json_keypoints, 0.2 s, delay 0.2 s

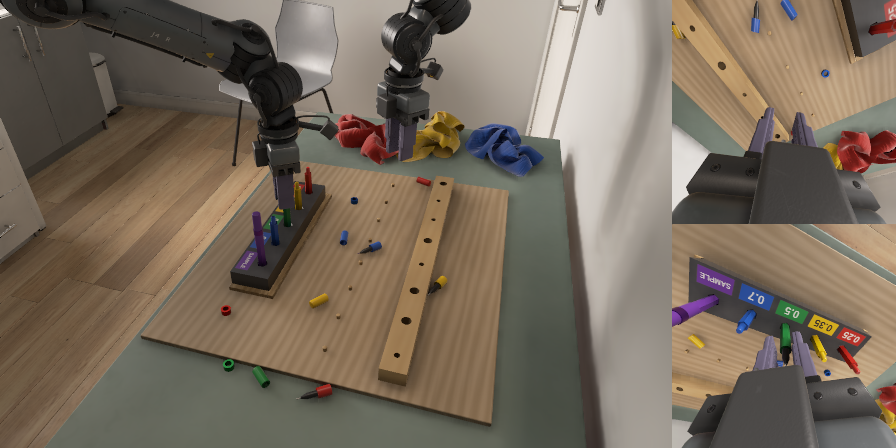R 61 -21 907, 0 0 -100, -56 83 0, 24. L 244 122 960, 0 0 -100, -76 65 0, 28. Base. Camera 397 -755 1426, -25 77 -59, 95 30 -1
{"right": {"points": [61.0, -20.4, 1027.1, 72.7, -38.9, 907.1, 48.3, -2.5, 907.1]}, "left": {"points": [243.8, 122.5, 1079.8, 226.0, 137.8, 959.7, 262.3, 106.8, 959.9]}, "base": [0.0, 0.0, 0.000]}

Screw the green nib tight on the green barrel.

{"right": {"points": [62.0, -19.4, 1027.1, 74.2, -40.6, 907.1, 48.9, 1.2, 907.1]}, "left": {"points": [244.3, 122.6, 1080.0, 226.6, 137.9, 959.9, 262.9, 106.9, 960.1]}}
